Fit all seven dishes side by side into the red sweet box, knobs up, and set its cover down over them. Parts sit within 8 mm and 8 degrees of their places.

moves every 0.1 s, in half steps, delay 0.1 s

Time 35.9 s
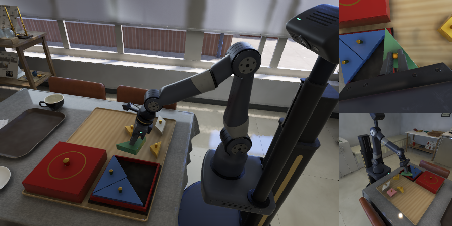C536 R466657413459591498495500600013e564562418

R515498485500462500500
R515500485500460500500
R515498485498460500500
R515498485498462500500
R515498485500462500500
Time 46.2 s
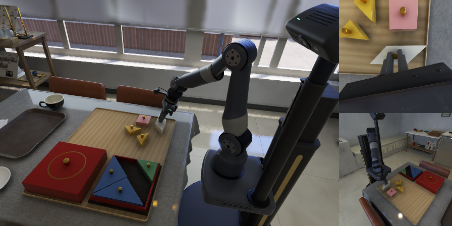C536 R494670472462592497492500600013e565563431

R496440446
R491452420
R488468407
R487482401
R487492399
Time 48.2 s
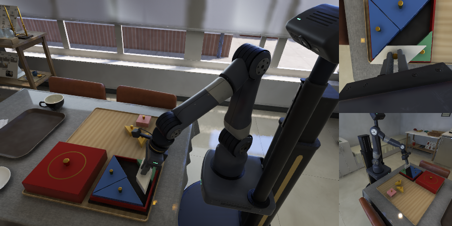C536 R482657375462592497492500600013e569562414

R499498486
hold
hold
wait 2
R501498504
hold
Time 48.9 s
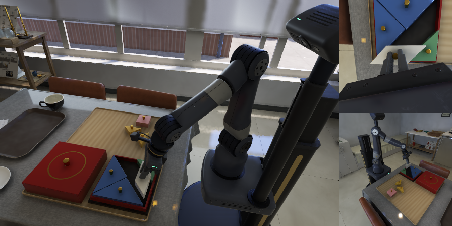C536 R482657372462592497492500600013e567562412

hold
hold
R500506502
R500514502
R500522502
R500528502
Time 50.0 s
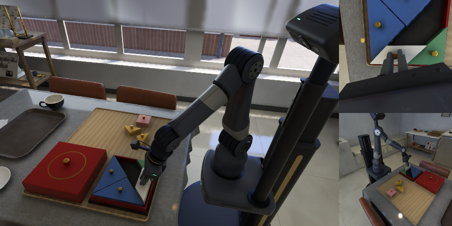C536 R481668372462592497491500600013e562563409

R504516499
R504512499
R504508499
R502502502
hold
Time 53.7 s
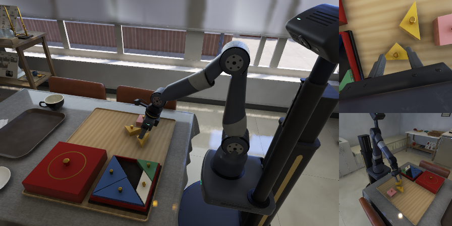C536 R472671443462592504509499600048e558564424

R500512500500500500461
hold
hold
hold
hold
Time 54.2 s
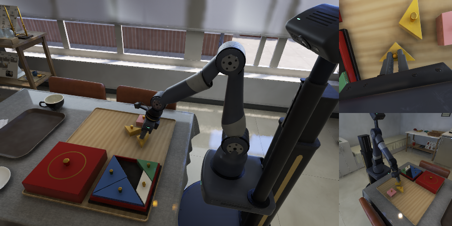C536 R473675443462592504509499600013e556564425

R502496500
R502482500
R502464498
R501444484
R499432464500498500500
R499438433500496500500
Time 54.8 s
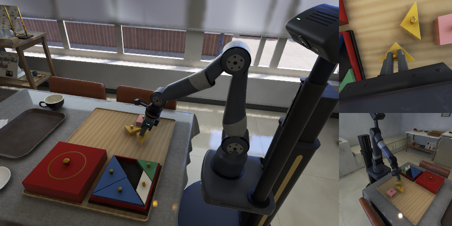C536 R473668442462592504509499600013e561563423

R501454408498494500500
R500474394498494500500
R499488390500494500500
R501496386500492500500
R501498388498492500500
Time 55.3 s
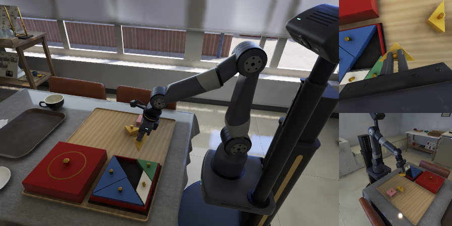C536 R473657417462592503505499600013e569562419

R501500388498494500500
R500500394498494500500
R501500408498494500500
R500500425498494500500
R500500447
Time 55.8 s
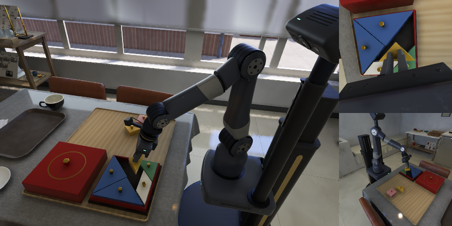C536 R473657388461592500499499600013e565562414

R501500465
R501500485500498500500
hold
hold
R500506500
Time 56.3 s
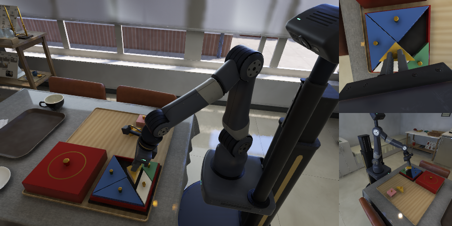C536 R473657380461592499497500600013e563563412

R500514500500498500500
R500524500
R500530502
R502532502
R502530502
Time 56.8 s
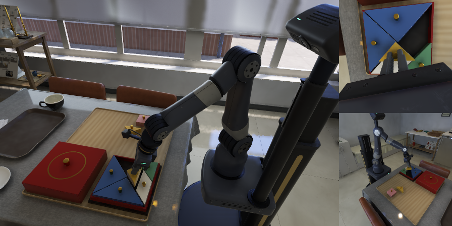C536 R473662379462592499496499600013e560563411

R500528502
R502524502
R504520501
R504516501
R502512502
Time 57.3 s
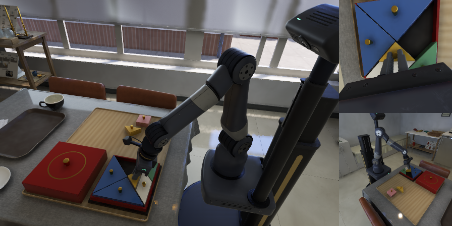C536 R473670379462592499496499600013e557564409

R502508500
hold
hold
hold
R500500502500500500540
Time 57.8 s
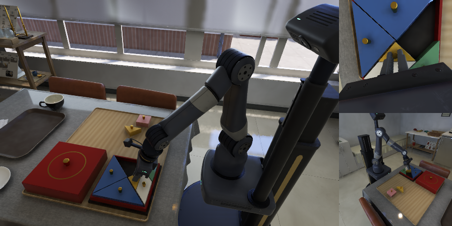C536 R473672379461592499496500600013e556565408

R500500502500500500540
R500500502500500500540
R500496502500500500540
R500484502498500500535
R501472506
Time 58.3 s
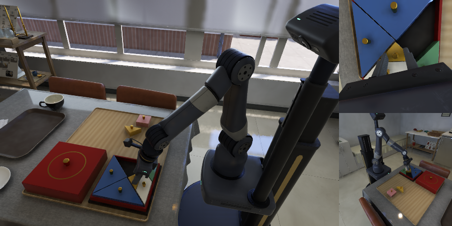C536 R473672379461592499496499600040e556565408

R497464527
R490464553500504500500
R486476576500508500500
R483486593500508500500
R480494599500508500500
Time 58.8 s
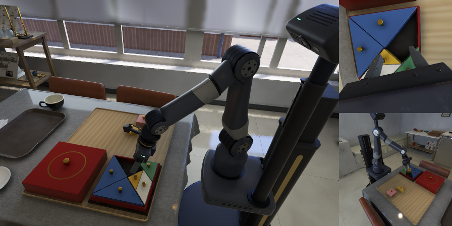C536 R471664390461592499499500600066e561563413

R480498599500508502500
R481502601500508502500
R483502601502510502500
R481502601502510502500
R480502599500508502500
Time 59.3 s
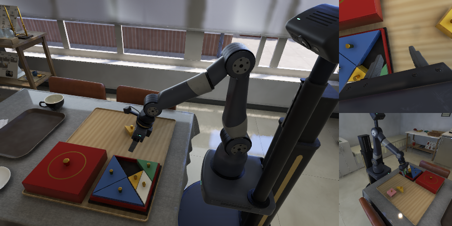C536 R466664417461592502506501600066e559563418

R481504601500508500500
R482502599502510500500
R482504595502510502500
R483506593500508502500
R486508576500506502500
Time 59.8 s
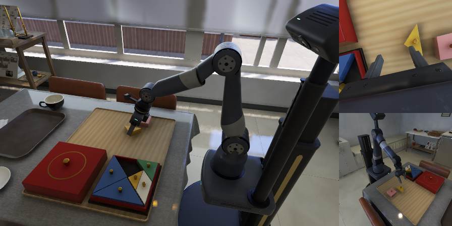C536 R460665447460592506515500599066e553565425

R490510563502506502500
R493510540
R496512523
R498506511
hold
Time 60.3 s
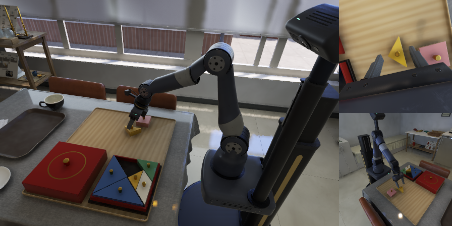C536 R457668459460591507518500598066e547567430

hold
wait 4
R502500498
hold
hold
hold
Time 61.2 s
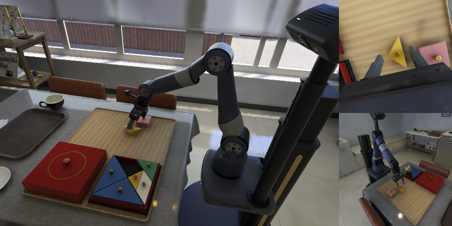C536 R457668459460591508518500598066e547567430

R500514502500500500460
R501530504500500500460
R500532502500502500460
R502520500500500500460
R502510500500500500460
R502504502500500500464
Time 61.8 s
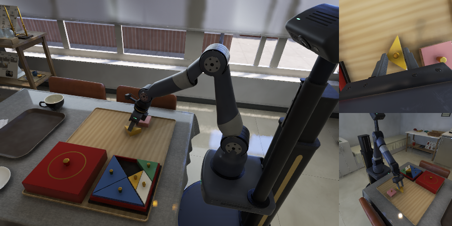C536 R457674459460591508518500598036e544569432

hold
R500498500
hold
R500496500
R502484500
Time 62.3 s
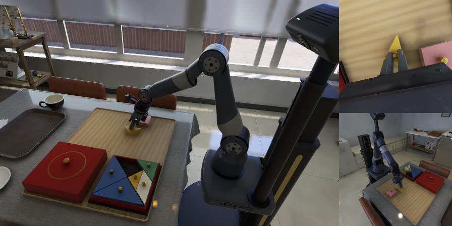C536 R457675459460591508518500598013e543569432

R502468498
R502450489
R501438473
R500438445
R499452421
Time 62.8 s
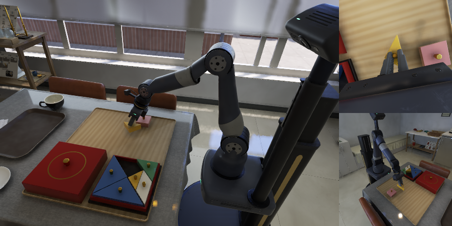C536 R457665456460591508518500598013e549566429

R500468406
R502482402
R501492398
R501496398
R501498400
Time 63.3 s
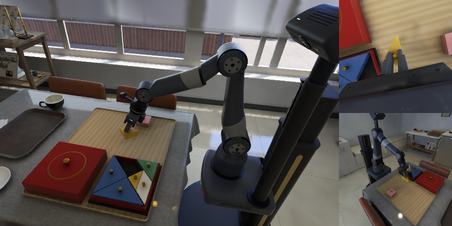C536 R457657434460591508519499598013e555564421

R500498406
R499500421
R500500435
R502498455
R501498471
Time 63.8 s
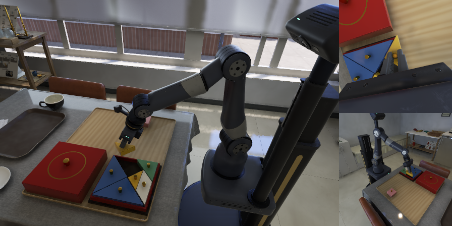C536 R457657408460591508519500598013e555564415

R502498487
hold
hold
hold
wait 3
R500498502
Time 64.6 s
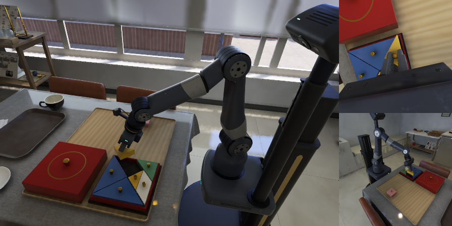C536 R457657404460591508518500598013e555564414

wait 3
R502506502
R502514502498500500500
R502524502
R500532502
R500534502
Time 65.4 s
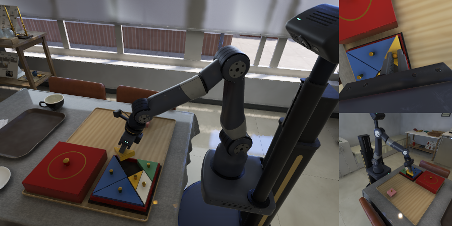C536 R457660404460591507518501598013e553565414

R502530502
R502526502
R500524500
R498520502
R497516505500498502500
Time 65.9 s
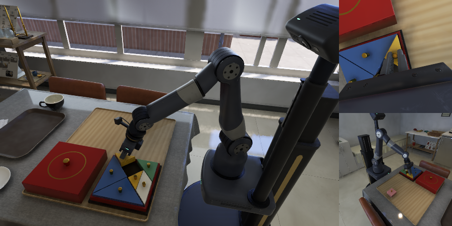C536 R457668404460591507518501598013e549566413

R499514504
R500508502500500500500
hold
hold
R502500502500500500540
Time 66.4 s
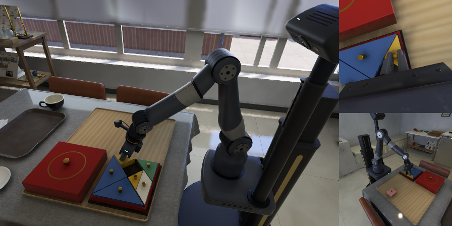C536 R457672404459591507518501598013e547567413

R502500502500500500540
R500498500500500500540
R500496500500500500540
R502484502500500500534
R503468507
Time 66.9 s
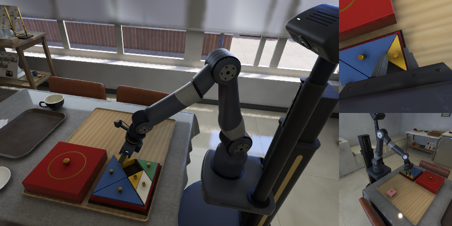C536 R457671404460591507518500598046e547567413

R506462533500504500500
R512468563500508500500
R517478588500512500500
R520488602502514500500
R521496608502514498500
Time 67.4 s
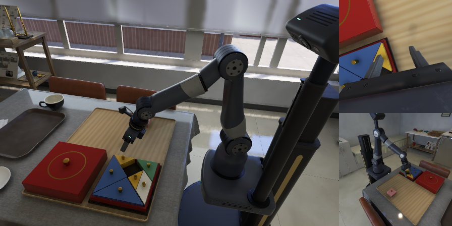C536 R459664420460591510524500597066e554565417

R521500608500514500500
R521502608500514500500
R521504610500514500500
R521504610502516500500
R521504608502516500500
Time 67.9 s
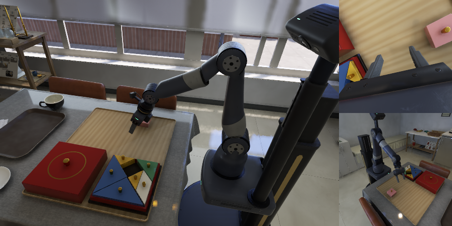C536 R464664446462591514535501594066e556564424

R520506606502514500500
R520508602500512500500
R517510590500512500500
R514510571502510500500
R509512547502506500500
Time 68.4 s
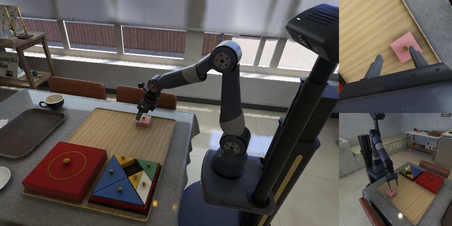C536 R470666476464591519548500588066e553565432

R505512527500504500500
R502506512
R501502504
hold
hold
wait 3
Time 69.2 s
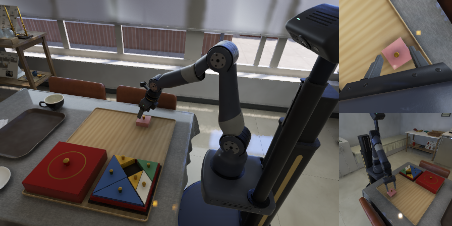C536 R470668481465591520550500587066e551567435

R500498498
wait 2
R502500500
hold
R502508500500500500460
R502522502502500500460
R502530502502500500460
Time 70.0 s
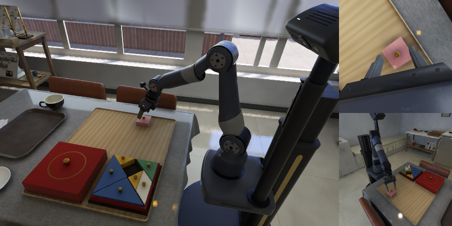C536 R470669481465591520550500587065e551567435

R502526500500500500460
R502518500500500500460
R500506500500500500462
R500500500
hold
